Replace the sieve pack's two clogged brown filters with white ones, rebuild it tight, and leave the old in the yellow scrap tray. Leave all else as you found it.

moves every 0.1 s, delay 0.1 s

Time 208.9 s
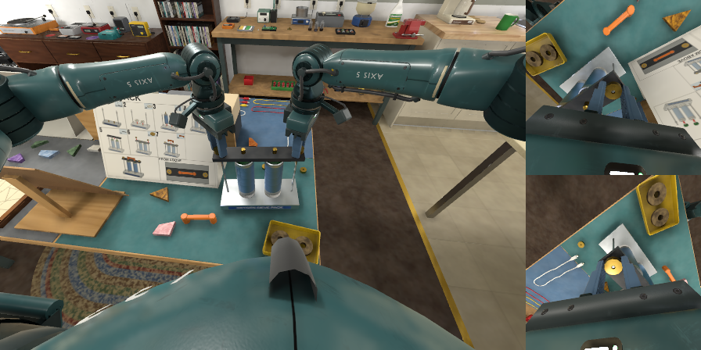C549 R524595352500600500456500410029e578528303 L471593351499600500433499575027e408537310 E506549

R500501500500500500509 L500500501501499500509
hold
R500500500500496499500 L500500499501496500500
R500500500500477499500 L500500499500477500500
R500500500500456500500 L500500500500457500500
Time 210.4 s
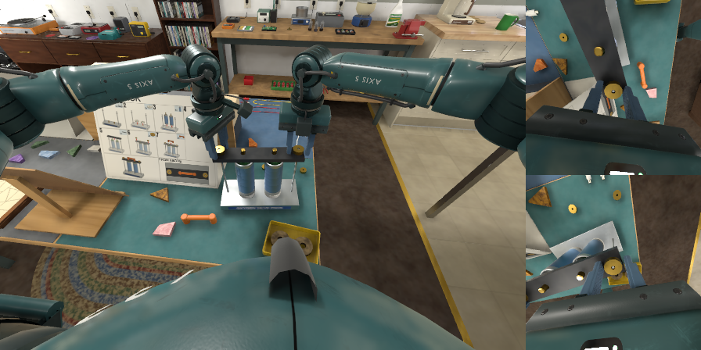C549 R524596352501600500600499506038e579532303 L471594351499600501469501405036e408538309 E506549

R500500501500446500500 L500499500500446500500
R500500500500445500500 L500500500500446499500
R500500500500446500500 L500500500500446499500
R500500500499446500500 L500500500500446500500
R500500500499445500500 L500500500500445500500
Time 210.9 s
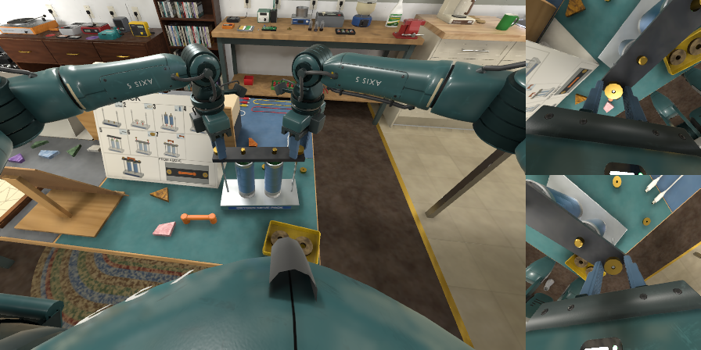C549 R524595352501600501546499589038e579534303 L471593351499600501564501424036e408538309 E506549

R500500500500445500500 L500500500500445500500e501498501
R500500500500446500500 L500500500500445500500
R500500500500446500500 L500500500500446500500
R500500500500446500500 L500500500500446500500
R501500500499446500500e501498499 L500500500500446500500
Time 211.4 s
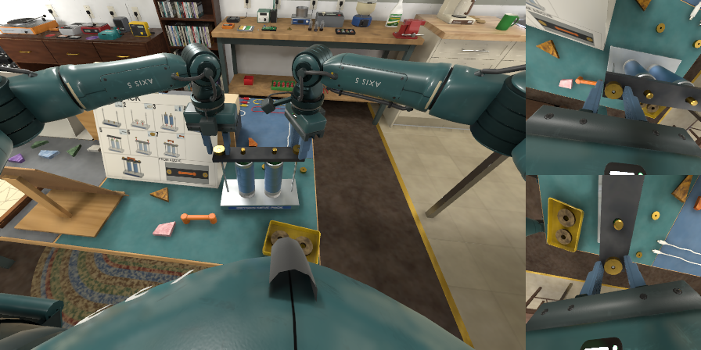C549 R523595352500600501448500585038e580535303 L471593351499600500599501516036e408538309 E506549

R500500500499446500500 L500500500500446500500
R500500500500445500500 L500500500500445500500
R500500500500445500500 L500500500501445500500e499497500
R500500500500446500500 L500500500501446500500
R500500500500446500500 L500500500500446499500
